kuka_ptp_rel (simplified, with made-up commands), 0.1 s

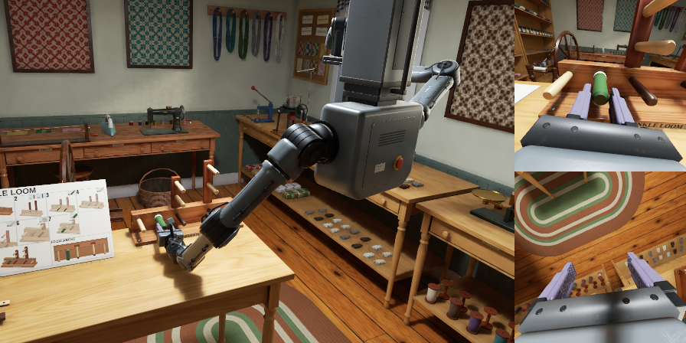R joints 7 123 -5 111 -70 31 -131, 383 -508 430, 14 5 -99, 91 -41 10, 94. L joints 20 41 -58 56 38 21 -122, 624 393 70, 98 -21 0, -21 -97 -10, 35. Torso joints 739. Base. Camera -722 1050 836, 72 -61 -33, -63 -78 6

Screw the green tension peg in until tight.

L: PTP_REL {A1 -1.46, A2 -0.65, A3 3.63, A4 0.79, A5 -2.48, A6 0.74, A7 9.30}
